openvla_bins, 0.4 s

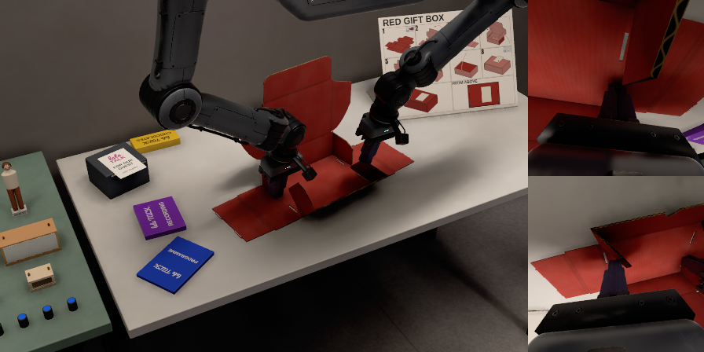R 257 -44 1698, -21 75 63, -79 25 -56, 0. L 30 38 1696, -11 69 71, -81 35 -46, 7. Base. Camera 1045, -1 -81 -59

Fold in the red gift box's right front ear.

124 96 143 180 127 141 106 128 128 128 128 128 128 15 128 128 128
